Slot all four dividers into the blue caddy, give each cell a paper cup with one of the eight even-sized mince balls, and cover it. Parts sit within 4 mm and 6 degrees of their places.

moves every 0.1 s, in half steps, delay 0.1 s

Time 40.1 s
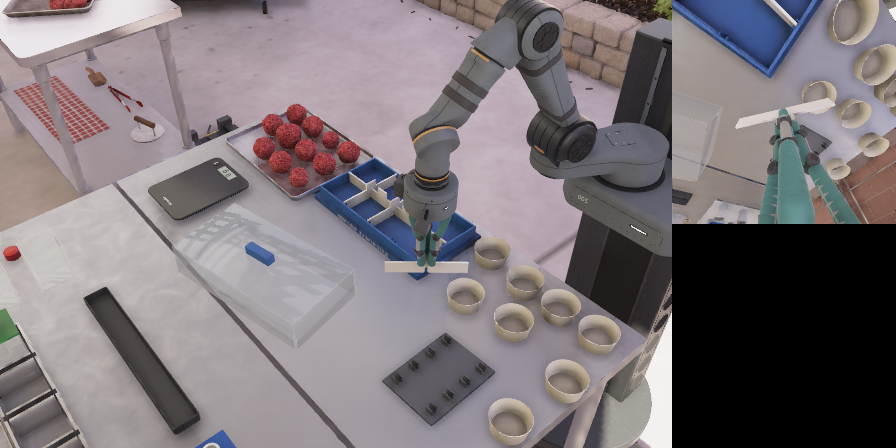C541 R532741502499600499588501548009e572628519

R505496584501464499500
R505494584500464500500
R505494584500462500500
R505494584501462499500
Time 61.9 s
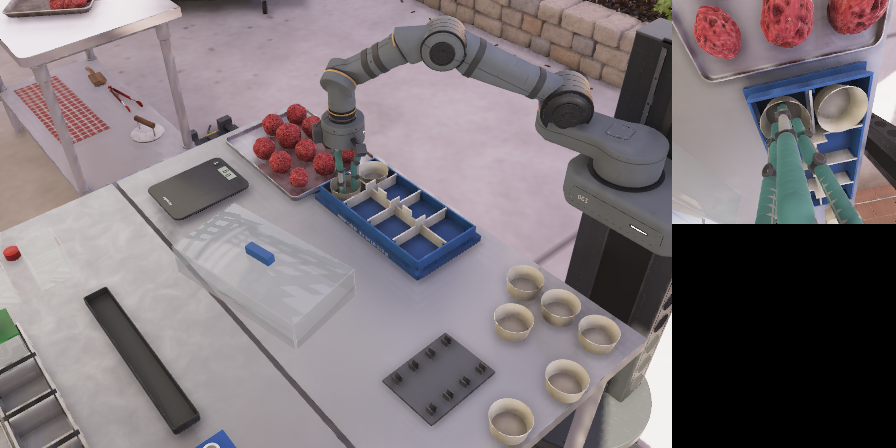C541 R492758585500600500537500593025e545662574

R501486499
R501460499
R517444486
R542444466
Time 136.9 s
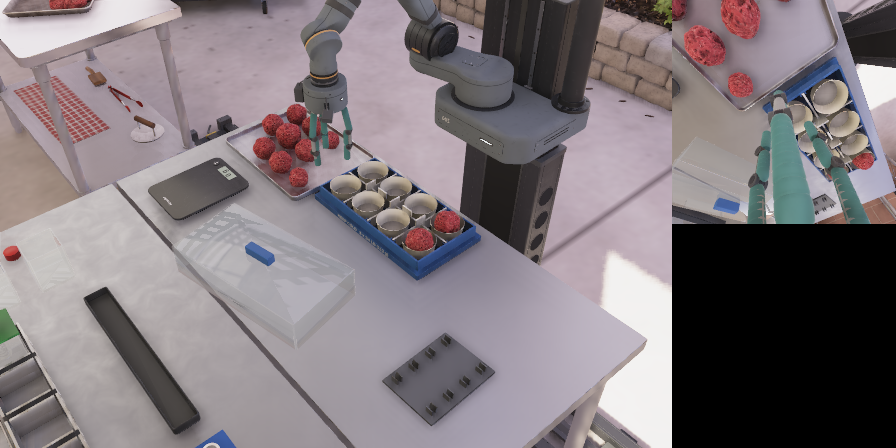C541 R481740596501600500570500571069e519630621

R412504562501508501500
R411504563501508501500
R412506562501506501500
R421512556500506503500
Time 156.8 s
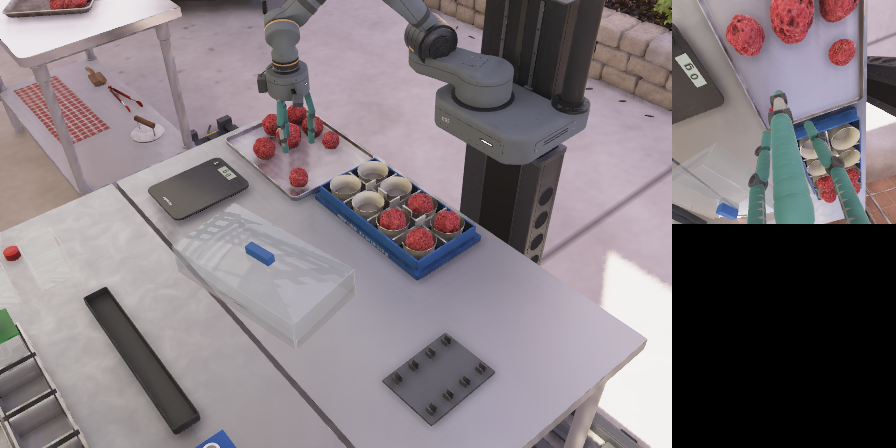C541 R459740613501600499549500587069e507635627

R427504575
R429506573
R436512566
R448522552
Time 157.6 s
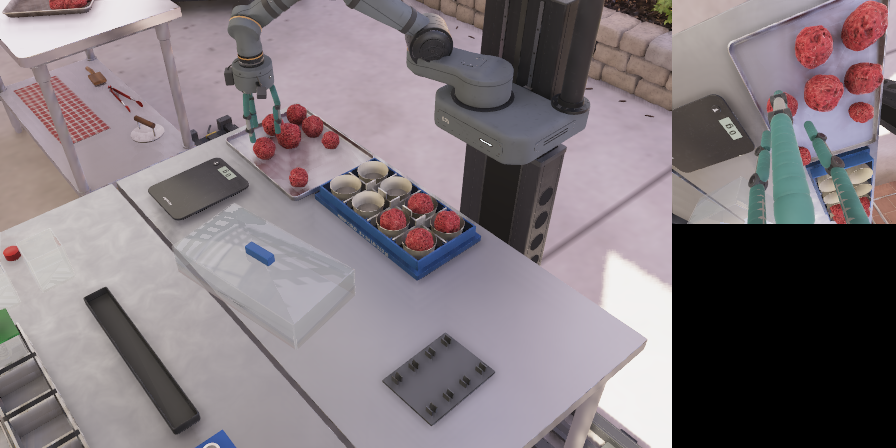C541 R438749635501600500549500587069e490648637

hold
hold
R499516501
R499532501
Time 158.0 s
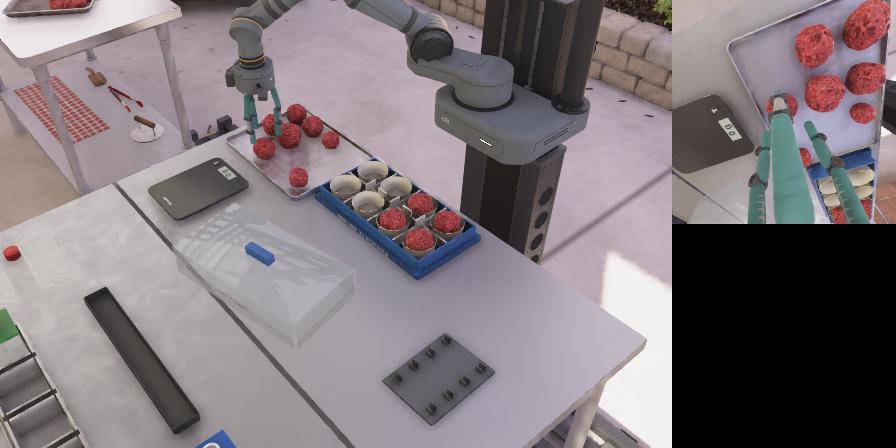C541 R438749635500600500549500587069e490648637

R500540500
R499542499
R500540500
R500534500e493524504
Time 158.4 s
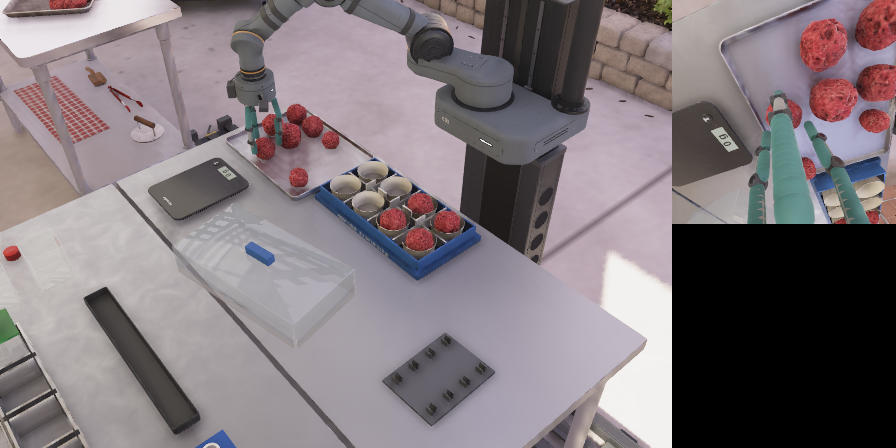C541 R437758635500600500549500587069e487652637

R501520501
hold
hold
R500500497500500500479
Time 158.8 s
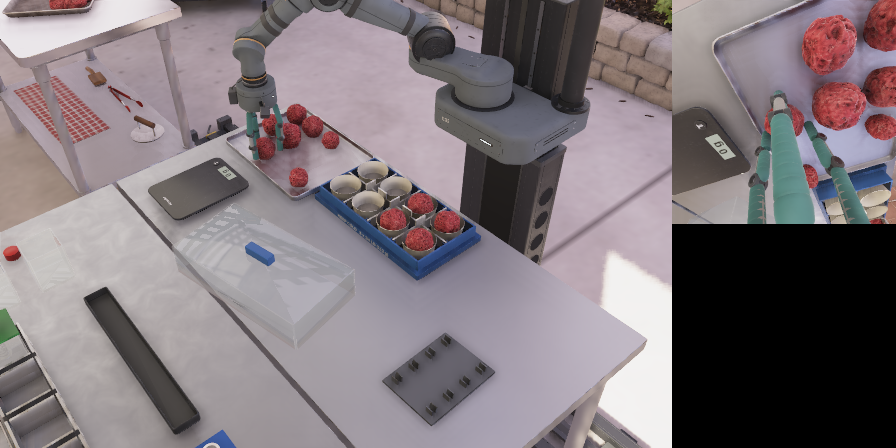C541 R438762635500600500549500587069e486655638

hold
hold
hold
hold
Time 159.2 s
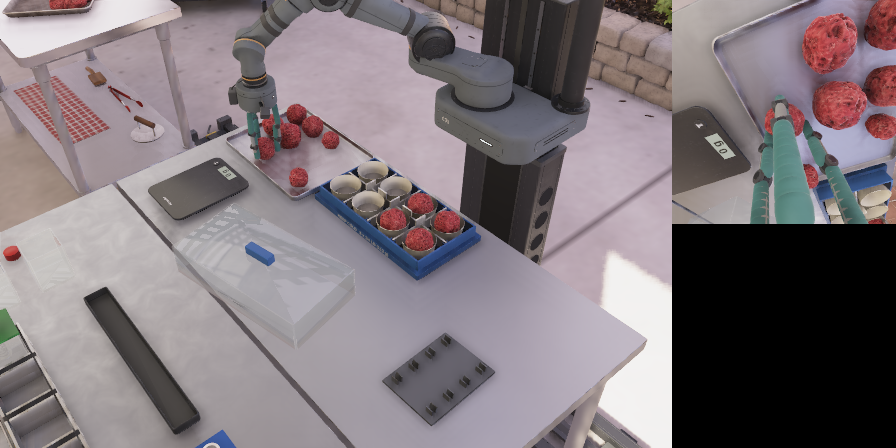C541 R438762635500600500549500587051e486655638

hold
R500496500
R500482500
R500464500
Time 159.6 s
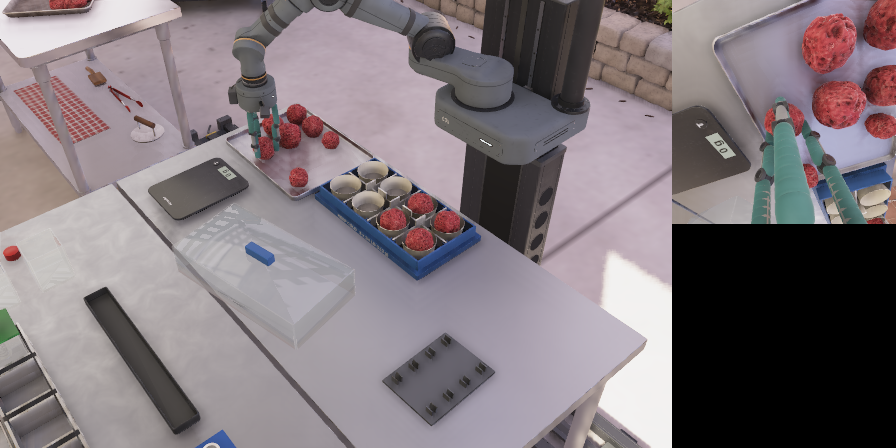C541 R438761635500600500549500587048e486655638

R500446500
R500436500
R500442500
R500458500
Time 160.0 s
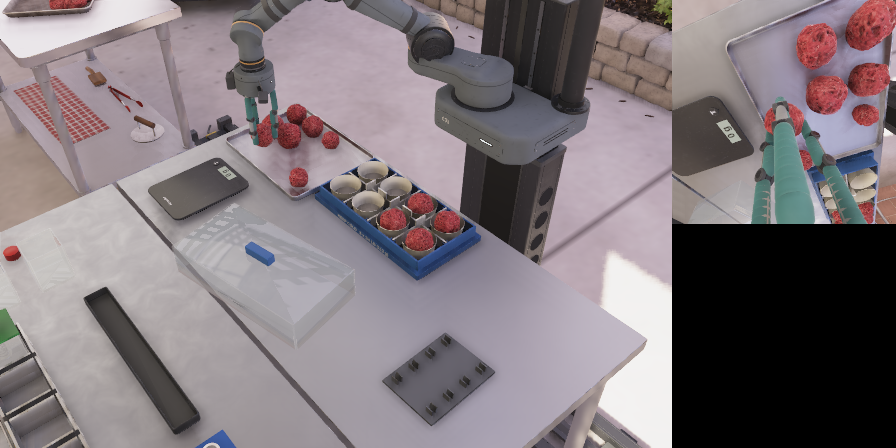C541 R438749635500600500549500587048e489650637

R500478500
hold
hold
hold
R519500482
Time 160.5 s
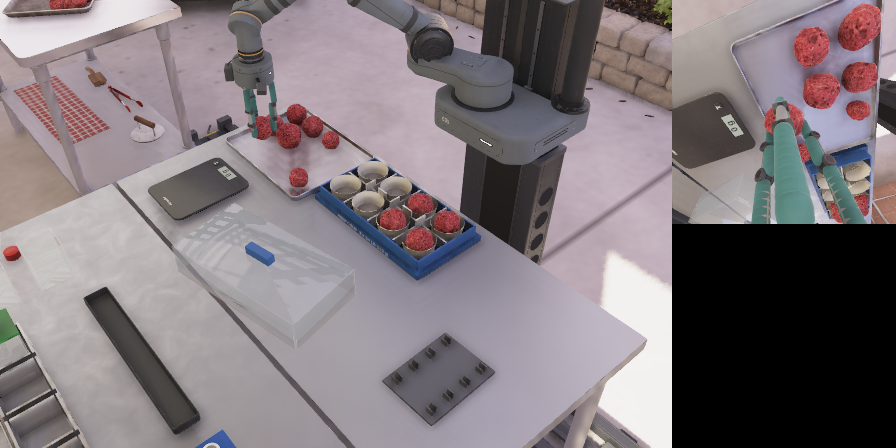C541 R438745635500600500549500587048e491647637

R539498460
R559494441
R570494431
R574496427
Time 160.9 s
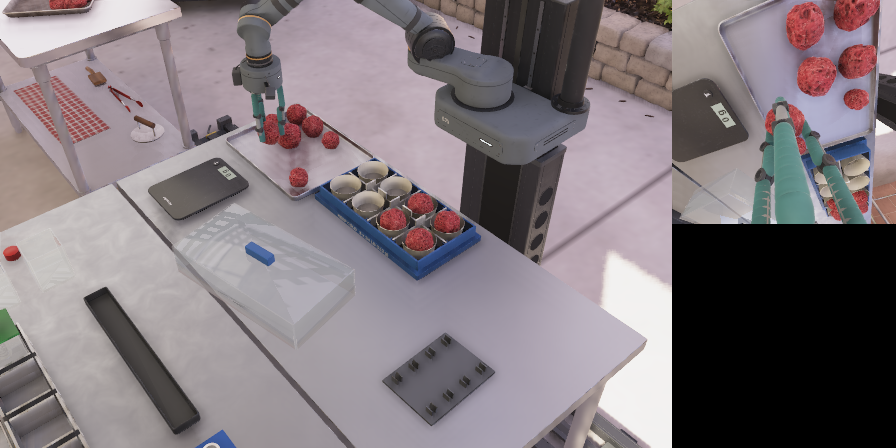C541 R445745627500600500549500587048e496642634

R577496427
R577496427e545480471
R575496425
R575496425
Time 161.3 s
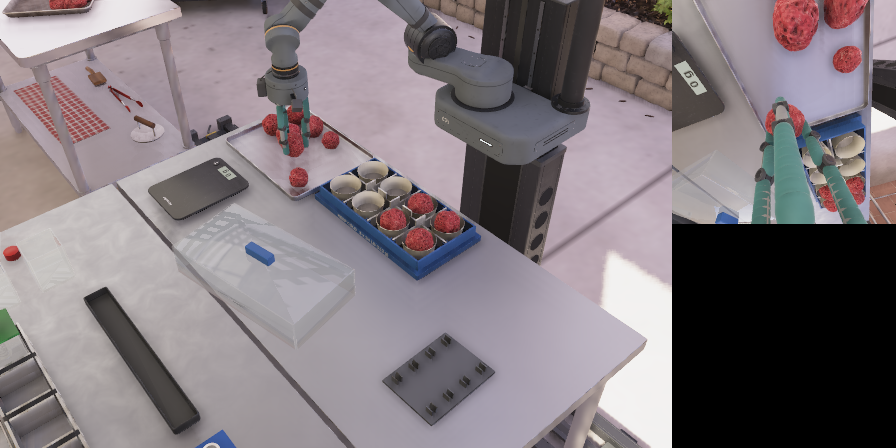C541 R461744611499600500549500587048e506636627

R574496424
R575496425
R577494427
R577494427
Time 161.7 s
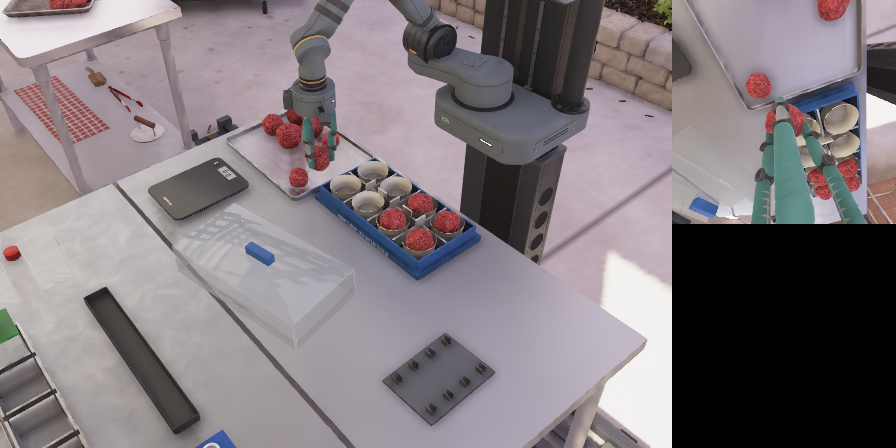C541 R478744594499600500549500587048e515632619

R574496424
R573496425
R572498428
R565504438
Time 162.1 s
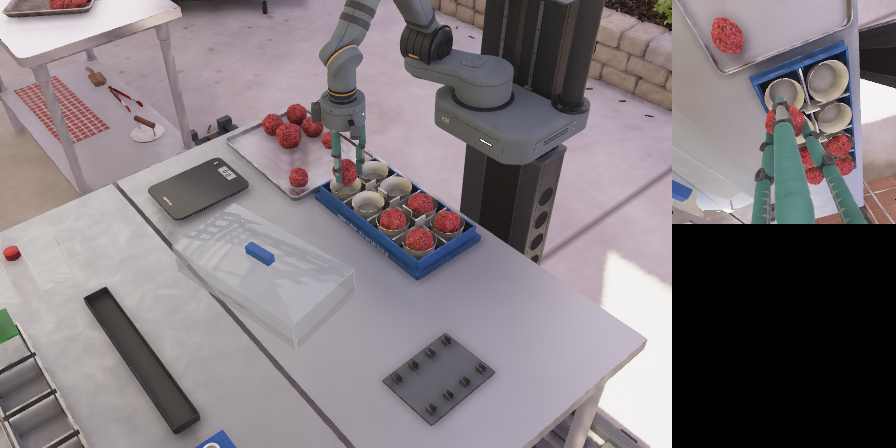C541 R494743578499600500549500587048e522629611

R549512453
R528526474
R510538490e492520477
R501544499e488524481
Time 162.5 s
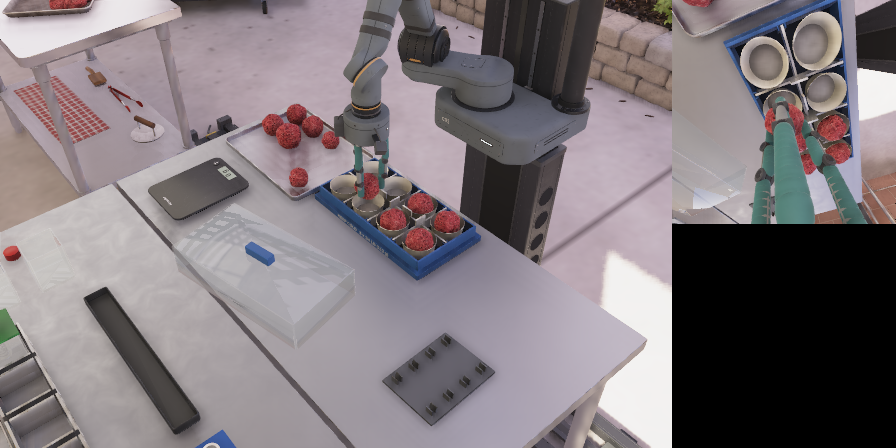C541 R505746567500600500549500587048e525630603

R499540501e486522483
R499522501e492510488
R500506500e497502497
Re501500501
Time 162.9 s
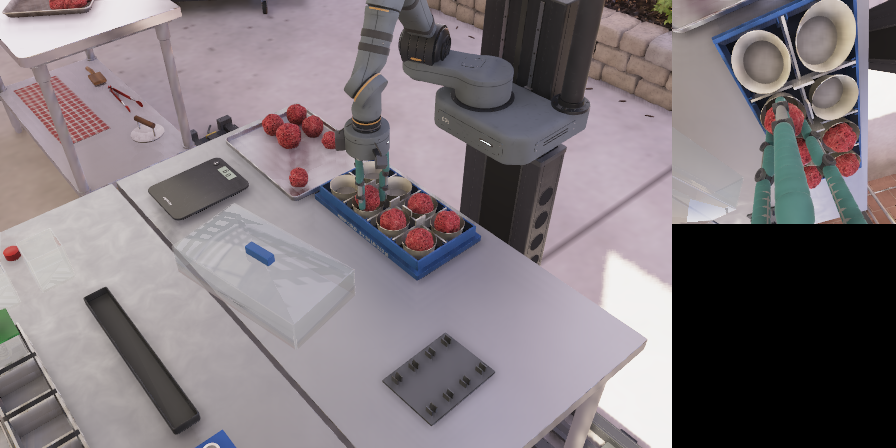C541 R505754567500600500549500587048e523634599

hold
R500500500500500500518
hold
hold
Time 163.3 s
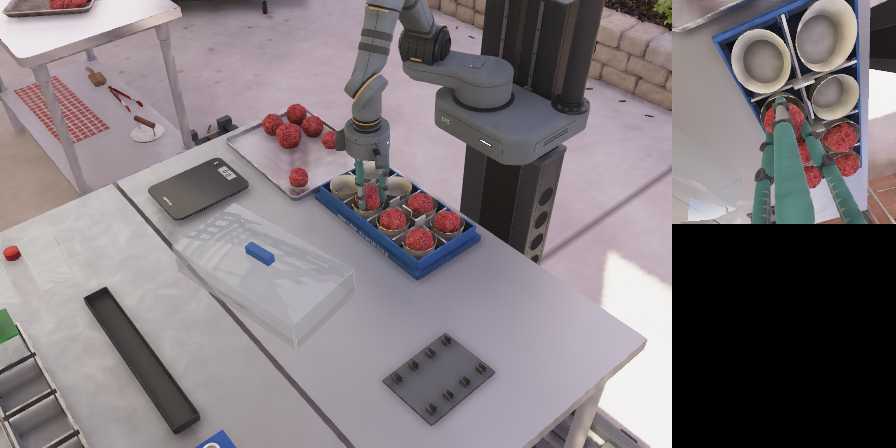C541 R505754567500600500549500587052e523634599

hold
hold
hold
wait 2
R500472500
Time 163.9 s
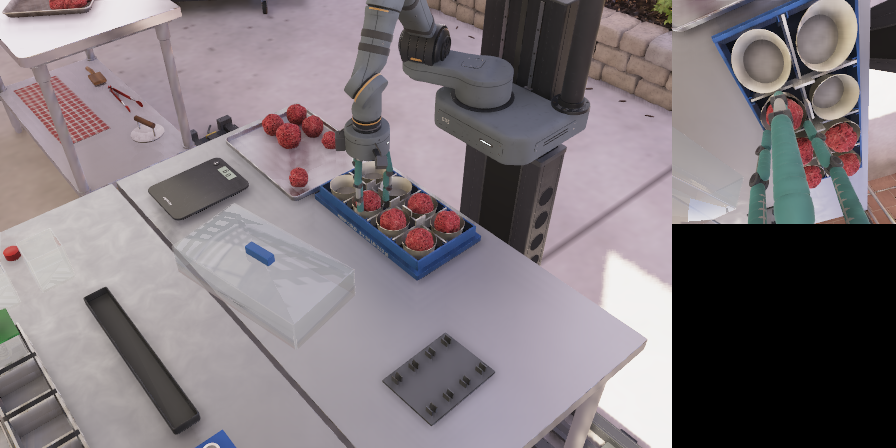C541 R505754567500600500549500587066e523634599

R498442504
R492428521500498500500
R483430543500494500503
R471458571501490499500
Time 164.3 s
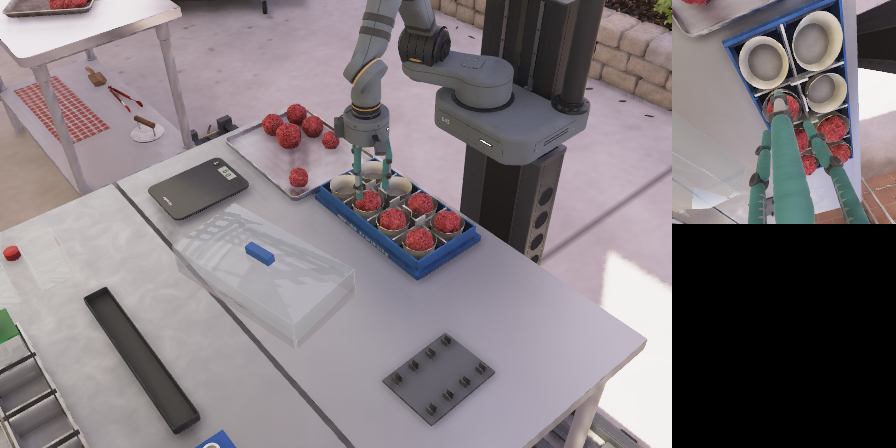C541 R504741570500600499548501588066e527627609

R462488594501486499500
R459504602500484500500
R461506604501484501500
R462504602503486500500
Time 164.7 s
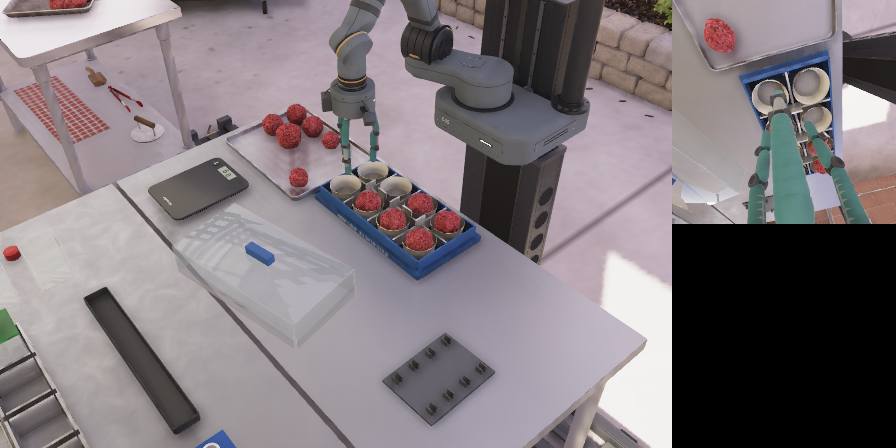C541 R497738587500600499540501592069e528626620

R459504599503486500500
R459506602501484501500
R459506602500484500500
R461504601500484500500
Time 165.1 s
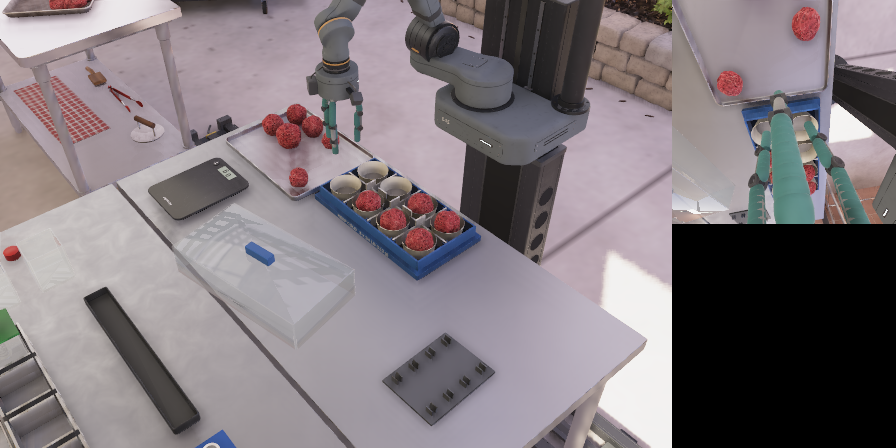C541 R489739609500600499529501596069e526626631

R461504601501484501500
R461504601501484501500
R459504599501486501500e483516549
R459504599501486501500e482520550
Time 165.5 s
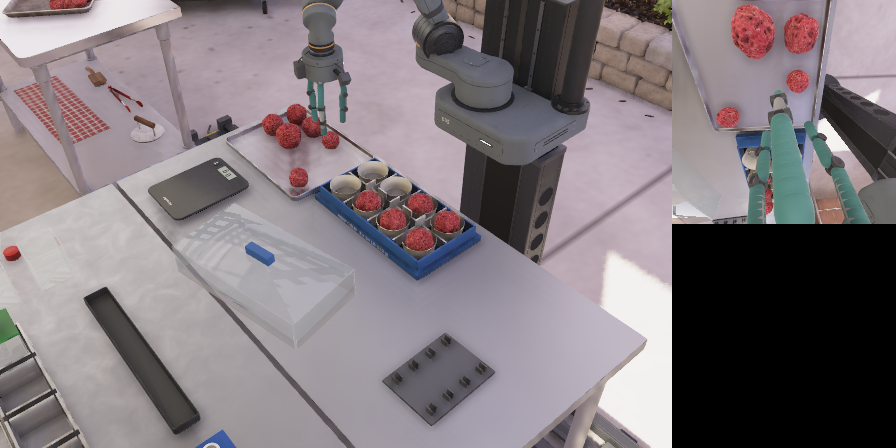C541 R480740632501600499517501599069e523628641

R462506600501484501500
R465514588501486501500
R470522573501488501500
R482534545
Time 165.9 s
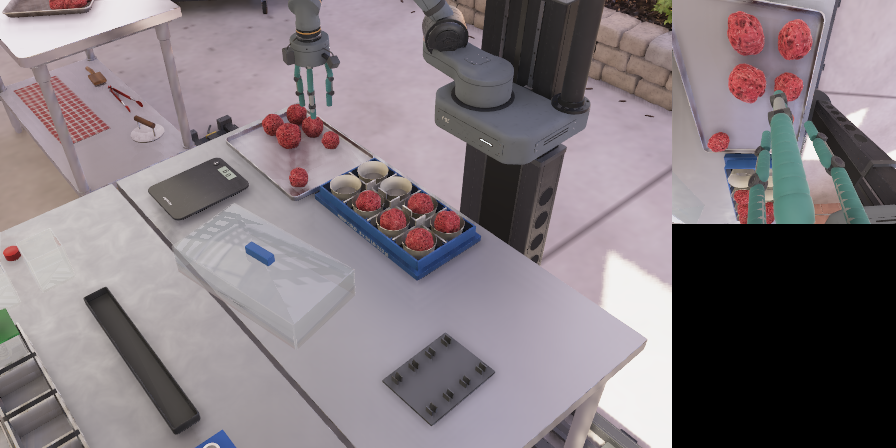C541 R472743655501600499505501600069e516634654

R492540518
R497526503
hold
R501500499501498501500
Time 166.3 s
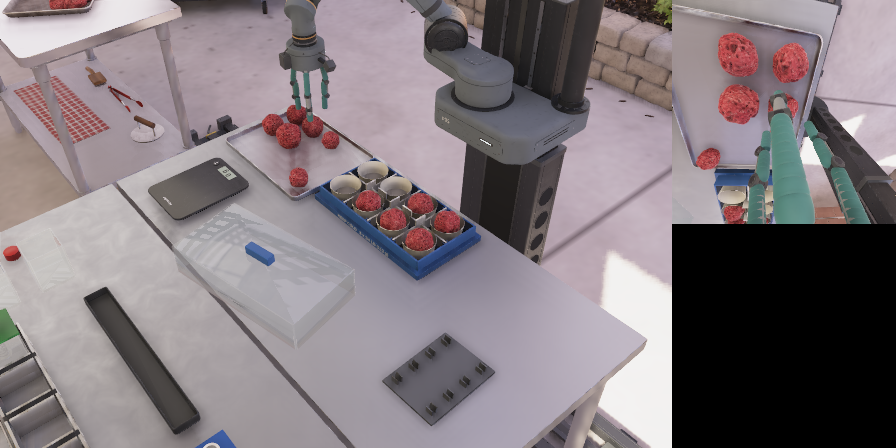C541 R470749660501600499503501600069e513636655

hold
hold
R500516500
R500532500
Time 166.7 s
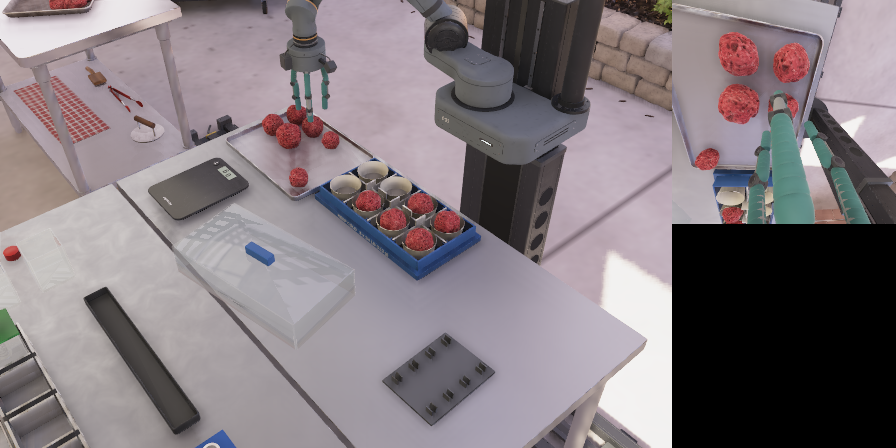C541 R470749659500600500502500600069e513636655

R500540500
R500542500
R501540501
R501534501
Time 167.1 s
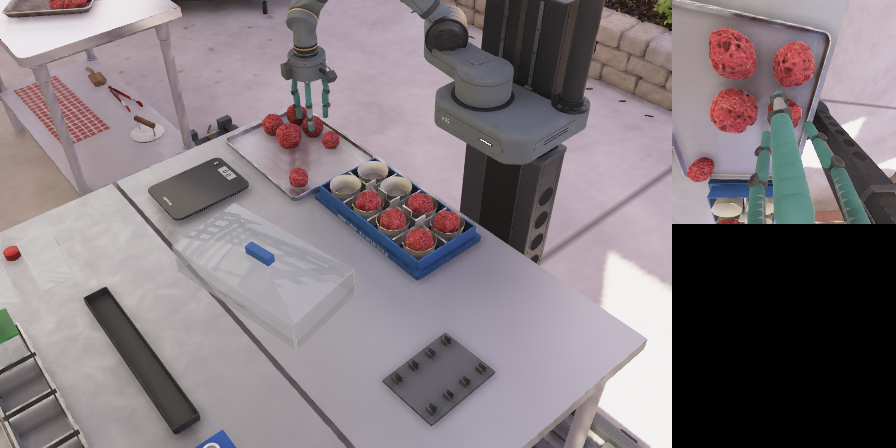C541 R470757659500600500503500600069e509640655

R500518500
hold
R501500499
R501500499500500500479
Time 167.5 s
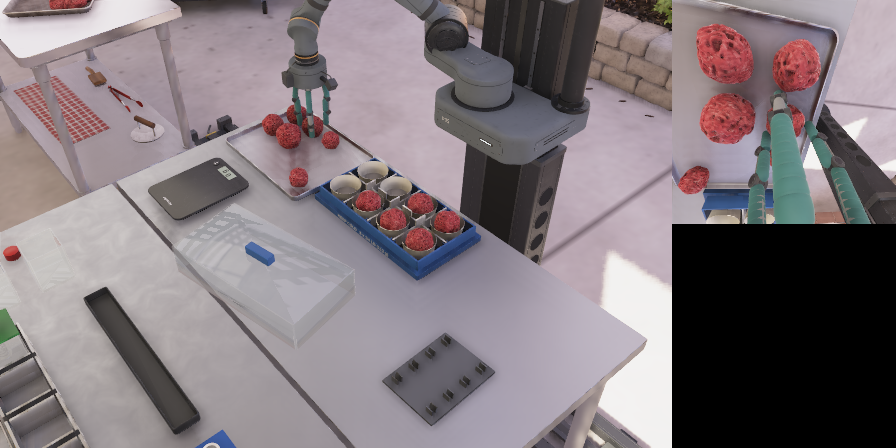C541 R470762659500600500502500600069e507642656

R500500500
hold
hold
hold
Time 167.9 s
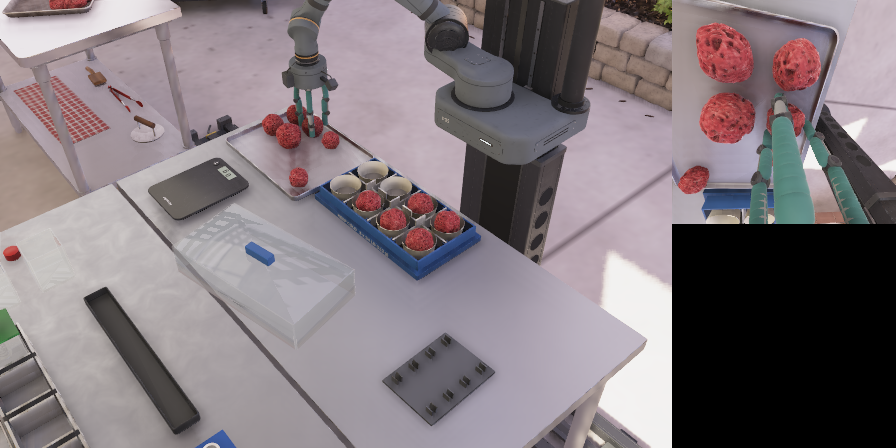C541 R470762659500600500502500600057e507642656

R500500500500500500496
hold
hold
R500498500
R500482500
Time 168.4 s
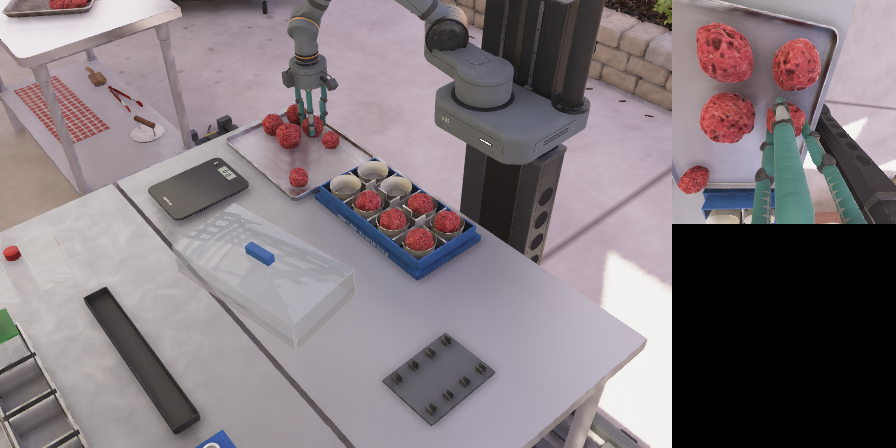C541 R470762659500600500502500600047e507642656

R500464500
R500446500
R500436500
R500442500
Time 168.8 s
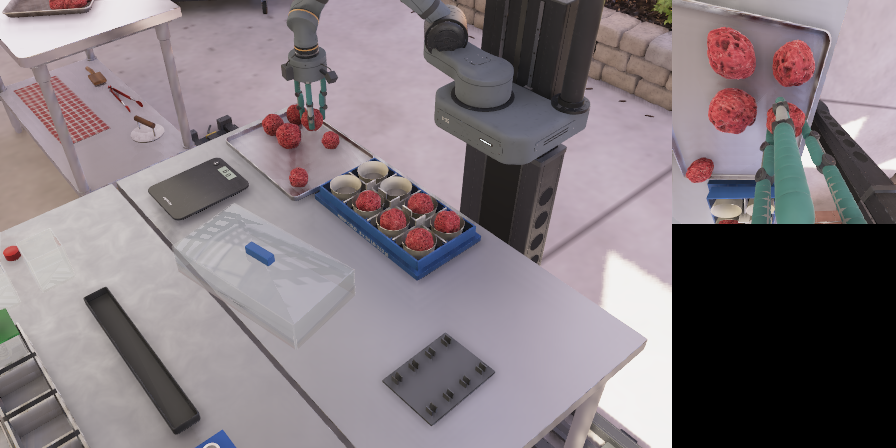C541 R470755659500600500503500600047e511638655

R500458500
R499480501
R499494501
hold
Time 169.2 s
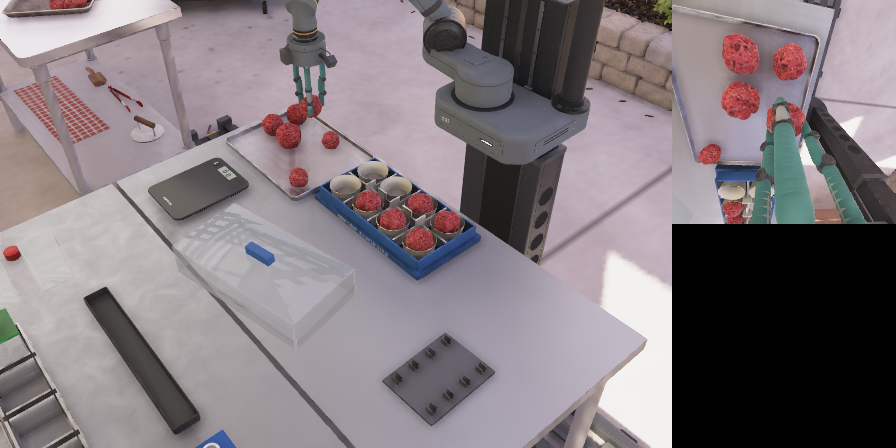C541 R470745659500600500502500600047e515634655

hold
R515498478500502500500
R531498454
R546496432501504501500
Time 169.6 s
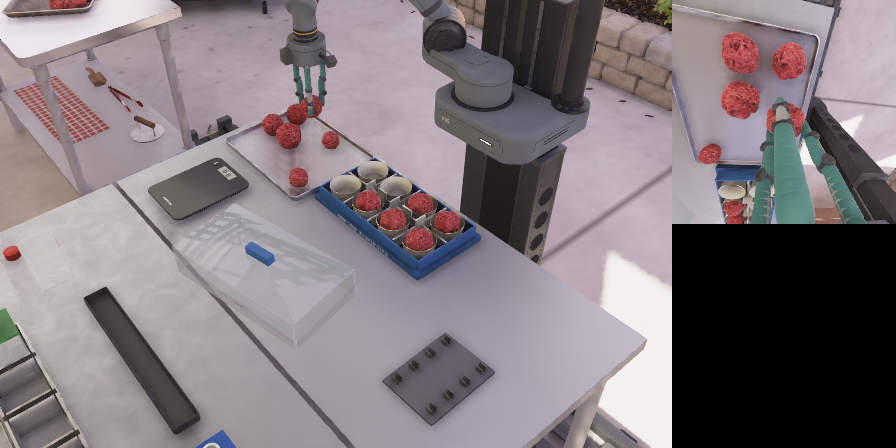C541 R471745658500600499503501600047e516633654

R554496418500504500500
R559496414500504497500
R559496414500504497500
R557496412499504499500
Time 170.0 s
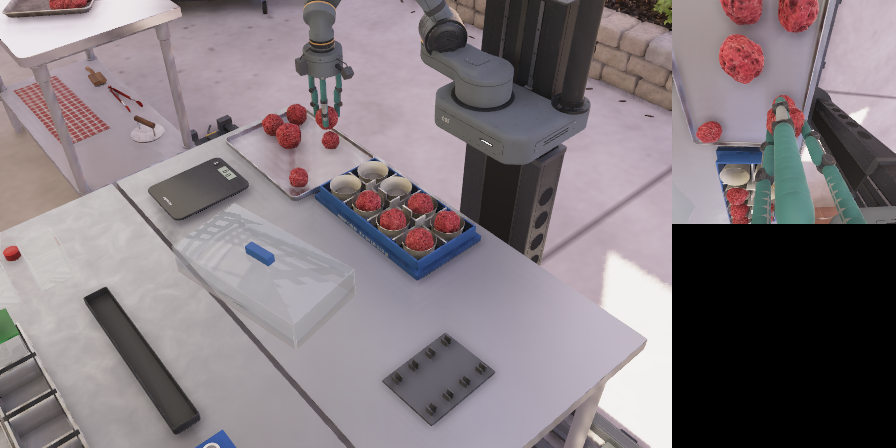C541 R482745641500600500506500600047e523628645

R560496412499506499500
R560496412
R559496414499504499500
R557496415499504499500e526500472
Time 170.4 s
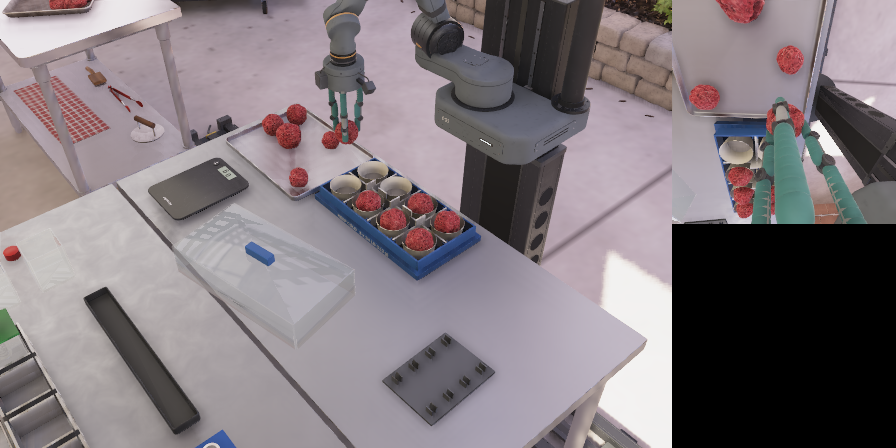C541 R495744622500600501509500600047e529625636

R559496414499504499500e525504474
R562494414499506499500e519504465
R557494409
R557496409497504497500
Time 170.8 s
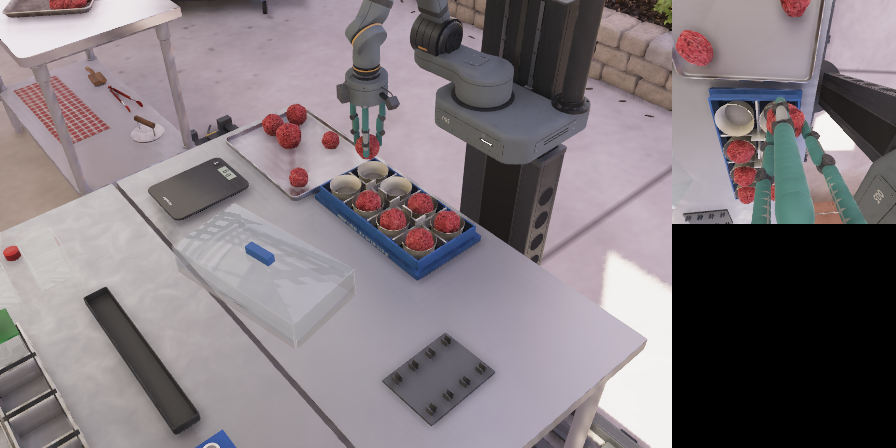C541 R508743603499600501513499599047e535624629

R557498412497504497500
R550504428499504499500
R538512442499504499500
R521526467
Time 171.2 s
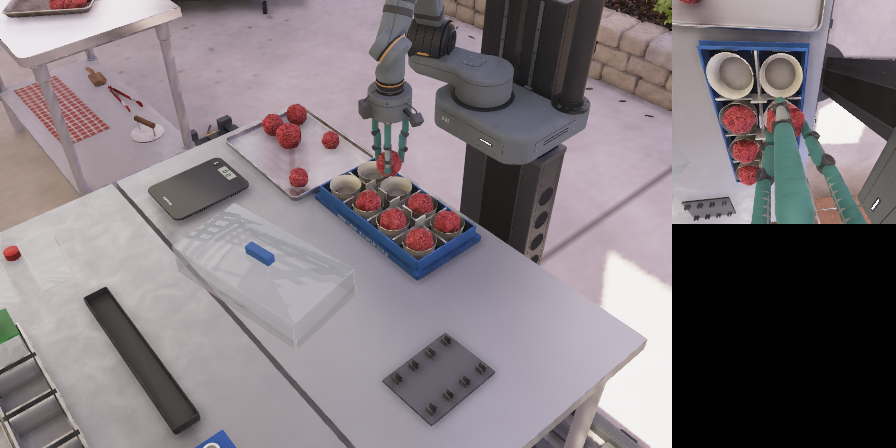C541 R520743585499600501516499599047e537625619

R507538487
R500544500
R499540501
R500522500
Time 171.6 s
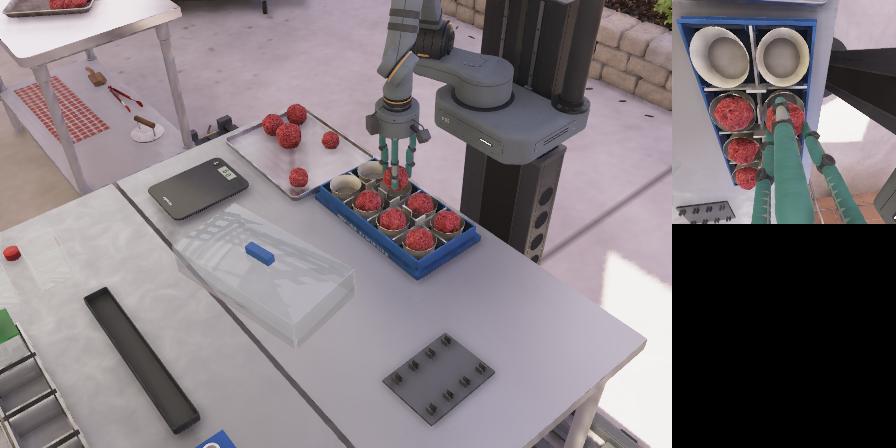C541 R522751580500600500517500599047e535628610

R500506500
hold
hold
R500500500500500500519
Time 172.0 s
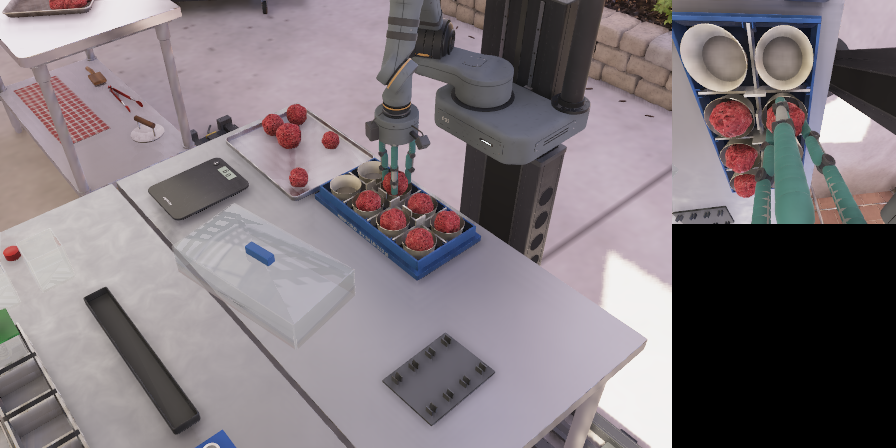C541 R522754580500600500517500599047e534630608

hold
hold
hold
hold
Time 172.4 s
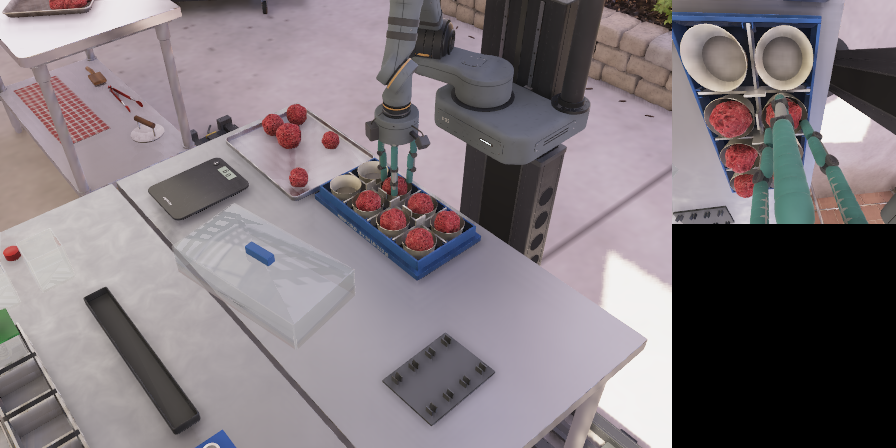C541 R522754580500600500517500599060e534630608

hold
hold
hold
R500470500
R497440503
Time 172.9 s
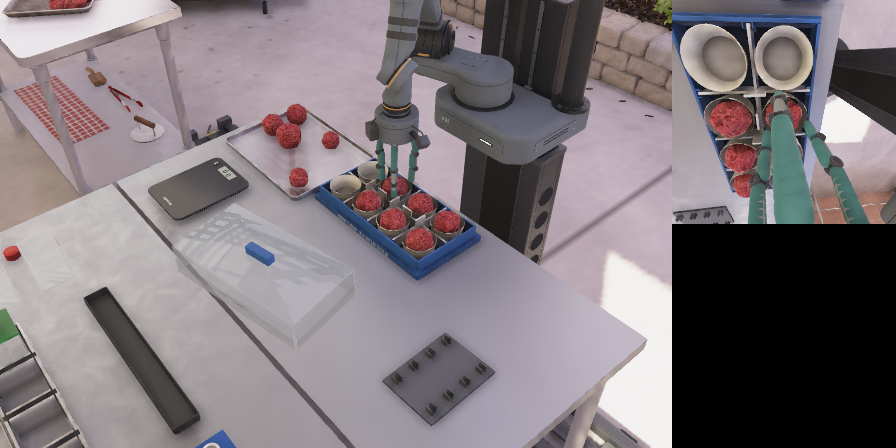C541 R522753580500600500517500599066e534630608

R485426519
R471430542500500500503
R453458567
R441490586
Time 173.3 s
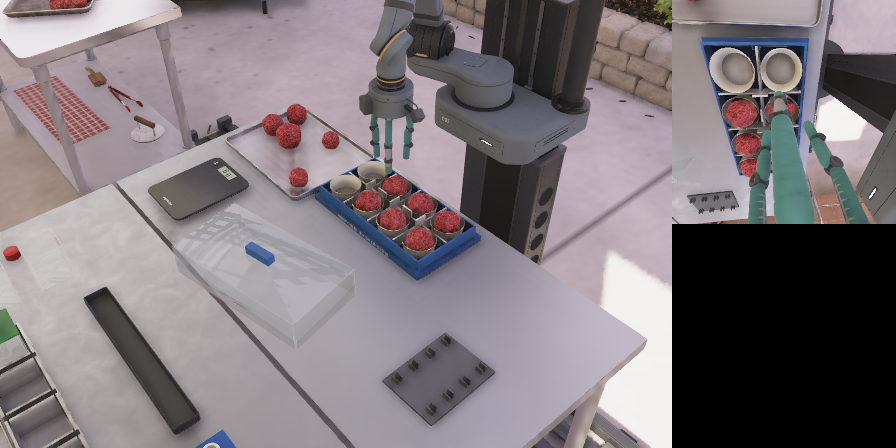C541 R518738586500600499517501599068e537623622

R437504593
R435504595
R435504595
R434506596
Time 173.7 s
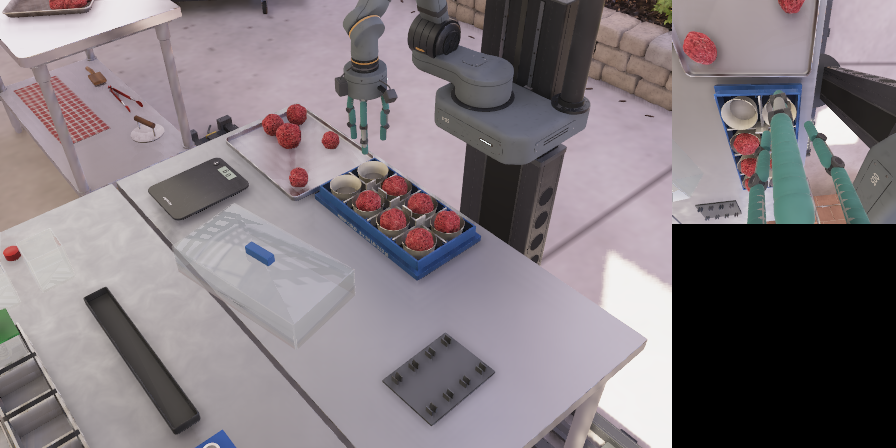C541 R505738606501600499517501599069e537623632

R434506596
R435504595
R435504595e475516538
R434504596
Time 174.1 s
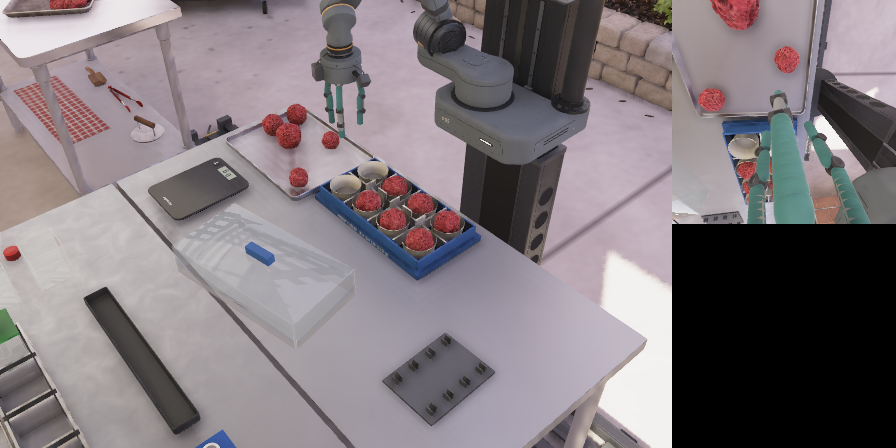C541 R491739627501600499517501599069e531624639

R435504597
R435504595
R435506595
R435506595
